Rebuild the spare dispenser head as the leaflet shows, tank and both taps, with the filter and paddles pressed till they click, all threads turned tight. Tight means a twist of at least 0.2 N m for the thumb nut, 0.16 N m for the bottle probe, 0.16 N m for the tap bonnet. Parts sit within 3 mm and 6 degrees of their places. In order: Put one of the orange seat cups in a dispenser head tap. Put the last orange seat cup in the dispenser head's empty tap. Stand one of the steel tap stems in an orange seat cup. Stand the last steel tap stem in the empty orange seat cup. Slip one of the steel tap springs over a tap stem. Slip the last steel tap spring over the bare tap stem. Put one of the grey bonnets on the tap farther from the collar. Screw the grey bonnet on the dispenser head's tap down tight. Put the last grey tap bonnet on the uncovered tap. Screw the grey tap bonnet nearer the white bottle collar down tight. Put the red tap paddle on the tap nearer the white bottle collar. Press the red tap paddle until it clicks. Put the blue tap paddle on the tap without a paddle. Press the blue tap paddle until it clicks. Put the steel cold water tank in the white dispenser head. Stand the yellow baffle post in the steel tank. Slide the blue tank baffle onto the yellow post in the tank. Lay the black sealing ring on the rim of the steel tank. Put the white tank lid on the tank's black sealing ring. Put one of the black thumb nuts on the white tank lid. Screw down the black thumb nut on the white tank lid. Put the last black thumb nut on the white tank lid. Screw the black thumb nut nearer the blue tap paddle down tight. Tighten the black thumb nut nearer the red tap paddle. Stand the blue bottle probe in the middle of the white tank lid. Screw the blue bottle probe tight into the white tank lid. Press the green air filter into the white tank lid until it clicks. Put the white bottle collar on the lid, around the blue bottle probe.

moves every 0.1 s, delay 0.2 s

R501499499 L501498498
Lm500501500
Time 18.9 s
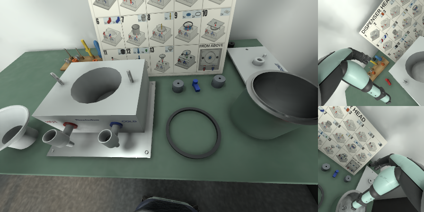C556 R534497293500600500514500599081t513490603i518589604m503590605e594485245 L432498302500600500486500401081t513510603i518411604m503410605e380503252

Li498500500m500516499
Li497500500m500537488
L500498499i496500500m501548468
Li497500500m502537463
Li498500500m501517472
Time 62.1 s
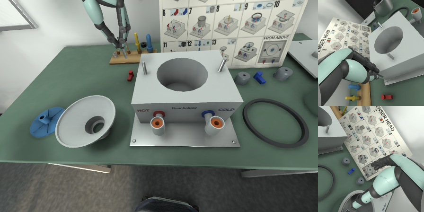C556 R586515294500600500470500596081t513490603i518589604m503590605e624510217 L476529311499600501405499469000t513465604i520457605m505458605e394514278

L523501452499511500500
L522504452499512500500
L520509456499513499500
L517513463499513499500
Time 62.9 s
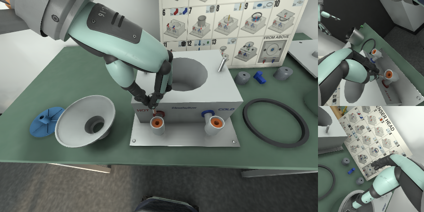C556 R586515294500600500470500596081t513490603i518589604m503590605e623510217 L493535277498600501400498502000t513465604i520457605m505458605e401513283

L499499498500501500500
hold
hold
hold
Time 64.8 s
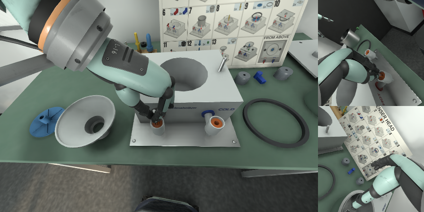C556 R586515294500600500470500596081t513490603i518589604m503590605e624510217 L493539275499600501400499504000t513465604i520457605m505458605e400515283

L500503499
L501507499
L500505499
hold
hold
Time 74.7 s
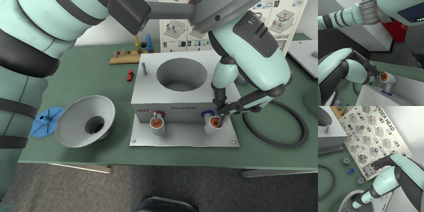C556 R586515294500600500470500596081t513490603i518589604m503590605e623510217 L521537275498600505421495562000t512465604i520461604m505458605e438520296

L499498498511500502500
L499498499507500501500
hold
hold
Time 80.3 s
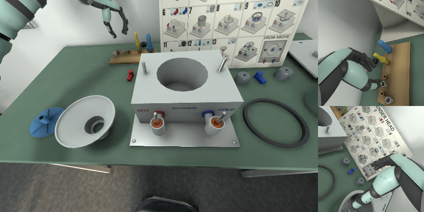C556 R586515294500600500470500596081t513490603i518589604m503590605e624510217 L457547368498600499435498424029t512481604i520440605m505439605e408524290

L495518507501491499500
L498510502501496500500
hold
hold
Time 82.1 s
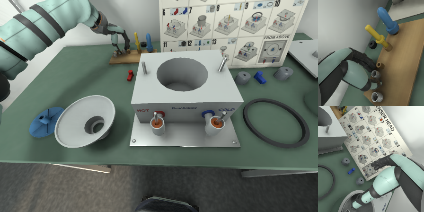C556 R586515294500600500470500596081t513490603i518589604m503590605e624510217 L454564372500600500447500415023t513478604i520443605m505443605e405530289

Li500505500m500505500
Lt500497500i500505500m500505500
Lt500496500i500505500m500505500
Lt500496500i500505500m500505500
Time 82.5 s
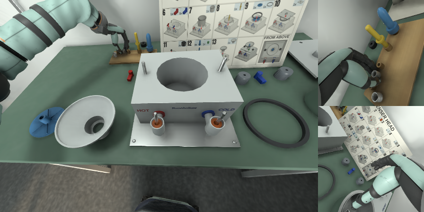C556 R586515294500600500470500596081t513490603i518589604m503590605e624510217 L454564372500600500447500415013t513474604i520448605m505449605e405530289

Lt500501500i500500499m500506500
Lt500497499i499502499m500501499
Lt501492498i499504499m500502498
Lt501489497i499505499
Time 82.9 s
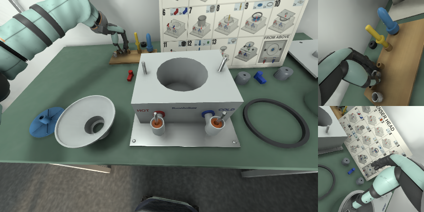C556 R586515294500600500470500596081t513490603i518589604m503590605e624510217 L454564372500600500447500415010t512475605i520451605m505453606e405530290

Lt501492498
Lm500502499
hold
Lt501493498m500503499
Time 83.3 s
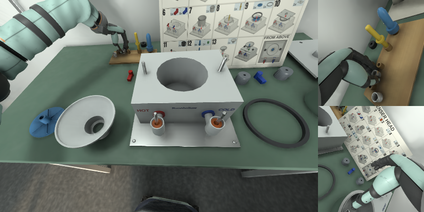C556 R586515294500600500470500596081t513490603i518589604m503590605e624510217 L454564372500600500447500415008t512472604i520451606m505453605e405530290

hold
Lt501492498i499506498
hold
hold
L500488499
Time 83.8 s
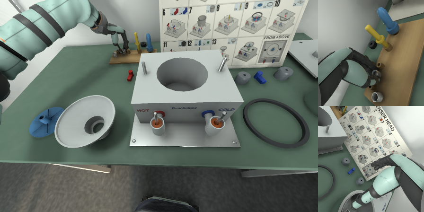C556 R586515294500600500470500596081t513490603i518589604m503590605e624510217 L454564372500600500447500415008t512472604i520451606m506453605e405530289

L500478497
L502470491500505499500
L505466485500510500500
L508466478500514500500t502491498
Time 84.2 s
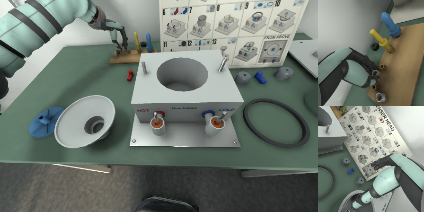C556 R586515293500600500470500596081t513490603i518589604m503590605e624510217 L454558371500600500446500416007t512472604i520451606m506453605e405527289

L511469472500517500500t502490497i499506498
L514472465500518500500
L515475460500518500500
L517477457499518500500i498507498
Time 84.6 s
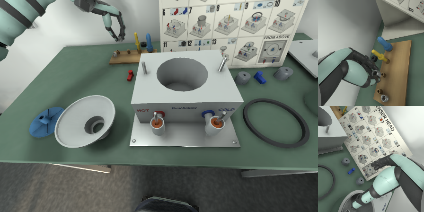C556 R586515294500600500470500596081t513490603i518589604m503590605e624510217 L459544361500600501428500430007t512472604i521451606m506453605e403523287

L518479455499517499500
L518483453499516499500e493491493
L518485453499516500500e495491494
L519486452499516500500e498495497
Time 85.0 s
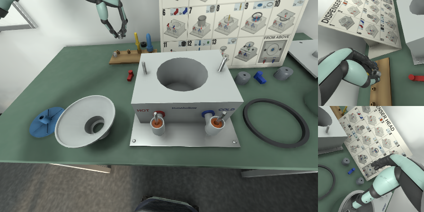C556 R586515294500600500470500596081t513490603i518589604m503590605e624510217 L466535343500600501413501451006t512471604i521450606m506454605e398519283

L519489452499515500500
L519490452499515500500
L519492451498516500500
L519493451498516499500
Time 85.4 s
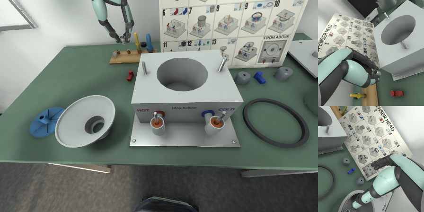C556 R586515294500600500470500596081t513490603i518589604m503590605e624510217 L475531322499600502404500472006t512471604i520450606m506454605e396517281

L519495452499516499500t503492498i498508497
L519497452499517500500
L519498453499518500500
L518500456499518500500
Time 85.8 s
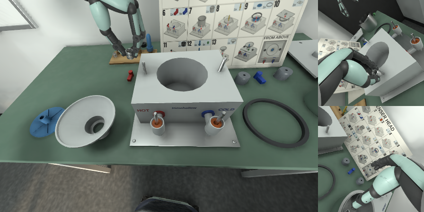C556 R586515294500600500470500596081t513490603i518589604m503590605e624510217 L483528301500600501400500497006t512471604i520450606m506454605e398515282

L516503460499518500500
L513505466499518499500
L510506472499518499500e514504509
L507508480499515500500
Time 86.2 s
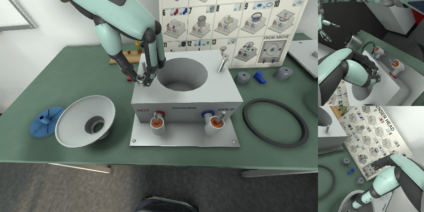C556 R586515294500600500470500596081t513490603i518589604m503590605e623510217 L491529283500600501403499524007t513472604i520451606m506455605e404515285

L505509487499512500500
L502506493t502491497m499500500
hold
hold
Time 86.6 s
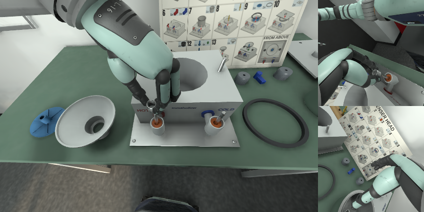C556 R586515294500600500470500596081t513490603i518589604m503590605e623510217 L494533276500600500410500543007t513472604i520451606m505455605e407517288

hold
L500499501497500504500
L501500502495501507500
L501501501497501505500
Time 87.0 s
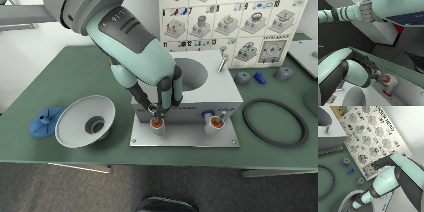C556 R586515294500600500470500596081t513490603i518589604m503590605e624510217 L494534276499600500410500543006t513471604i520450606m505454605e408517288

L500501500
L499502499
L499503499
L499505499
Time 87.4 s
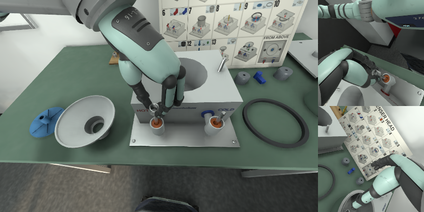C556 R586515294500600500470500596081t513490603i518589604m503590605e623510217 L494535276493600496410496544006t513471604i520450606m504454605e410517289

L499508499
L499513499
L499516499
L499514499
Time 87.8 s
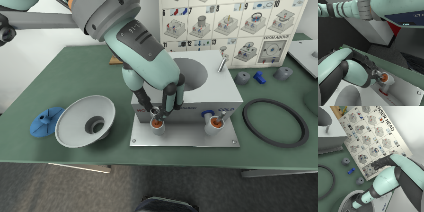C556 R586515294500600500470500596081t513490603i518589604m503590605e623510217 L494538276493600496410496544006t513471604i520450606m504454605e409519289

L499510499
hold
L499500499
hold
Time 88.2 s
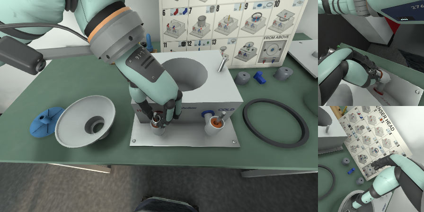C556 R586515294500600500470500596081t513490603i518589604m503590605e624510217 L494544276493600496410496544006t513471604i520450606m504454605e409522290

hold
Lt501494498i499506498
Lt500498499i500502499
Lt500501500i500499500m500499500
Li500498500m500498500
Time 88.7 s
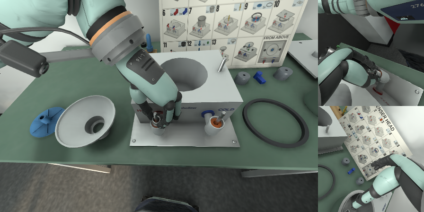C556 R586515294500600500470500596081t513490603i518589604m503590605e624510217 L494544276493600496410496544007t512472604i520450606m504454605e408522290

Lt501502500i500497500m500497500
Lt501502500i500497500m500497500
Lt501506500i500493500m500492500
Lt500506500i500492500m500491500
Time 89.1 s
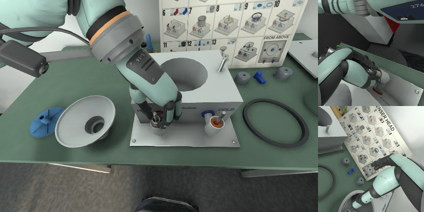C556 R586515294500600500470500596081t513490603i518589604m503590605e624510217 L494544276493600496410496544011t512474604i520449606m505452605e408522290

Lt500504500i500495500
Lm501496501
L500499499500496500500
L499499500500478500500
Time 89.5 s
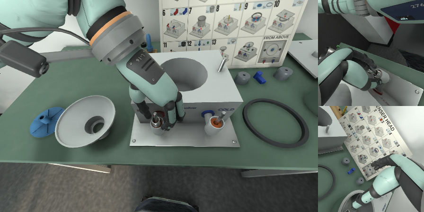C556 R586515294500600500470500596081t513490603i518589604m503590605e624510217 L494544276493600496410496544024t513479604i520441606m505443605e408522290

L498498500500460500500
L498498499500452500500
L499498498500454500500
L500498499500471499500
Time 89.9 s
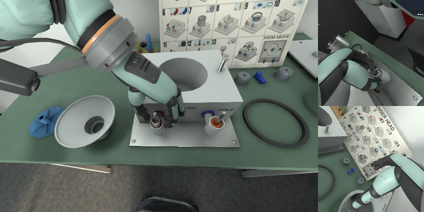C556 R586515294500600500470500596081t513490603i518589604m503590605e624510217 L494545276495600493400495504025t513479604i520441606m506442606e402516284

hold
hold
hold
hold
